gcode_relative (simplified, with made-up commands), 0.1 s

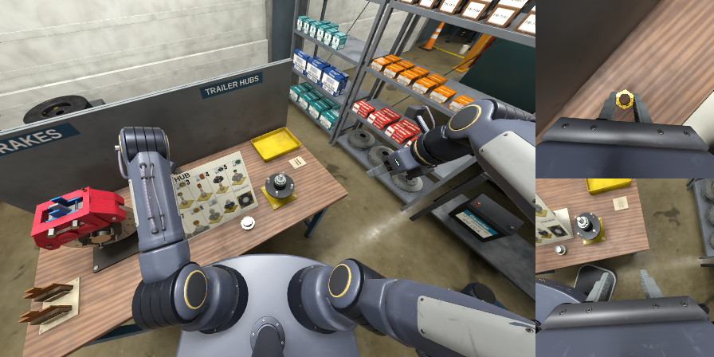R 350 -316 384, 33 14 -93, 38 -93 0, 54. L 587 452 66, 33 -14 -93, -39 -92 0, 29. Base. Head 0 55. Camera 45 1 779, 57 0 -82, 0 -100 0

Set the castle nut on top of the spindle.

T2 G91 G1 X1.6 Y-8.9 Z21.4 A0.0 B0.0 C-2.4 S24.0
